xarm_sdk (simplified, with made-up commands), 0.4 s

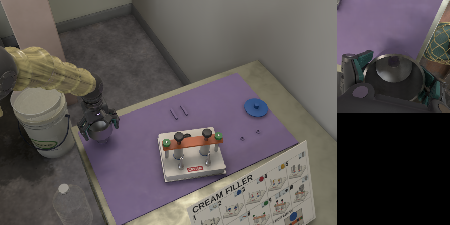R 682 3 79, 0 0 -100, -96 29 0, 103. Base. Camera 306 -736 1132, 45 45 -77, 71 -70 0
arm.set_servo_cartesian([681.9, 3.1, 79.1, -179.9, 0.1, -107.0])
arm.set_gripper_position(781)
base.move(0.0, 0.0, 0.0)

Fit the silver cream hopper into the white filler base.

arm.set_servo_cartesian([682.2, 3.5, 83.7, -180.1, 0.0, -107.0])
arm.set_gripper_position(613)
